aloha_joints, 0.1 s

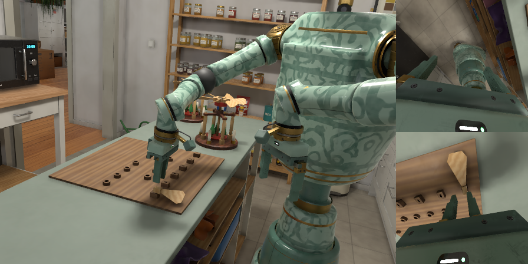R joints 62 17 -76 72 87 -103 -50, 511 -104 74, 6 -7 -100, 69 72 -1, 23. L joints 86 45 -107 134 98 -93 119, 298 164 160, -1 0 -100, 0 -100 0, 110. Torso joints 420. Base. Camera 794 739 504, -40 -86 -30, -91 39 10
[1.493, 0.787, -1.864, 2.332, 1.717, -1.631, 2.084, 1.00, 1.081, 0.291, -1.329, 1.265, 1.520, -1.803, -0.872, 0.21, 0.420, 0.000, 0.000, 0.000]

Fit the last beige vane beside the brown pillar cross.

[1.493, 0.787, -1.864, 2.332, 1.717, -1.630, 2.083, 1.00, 1.070, 0.259, -1.332, 1.219, 1.485, -1.766, -0.900, 0.21, 0.420, 0.000, 0.000, 0.000]
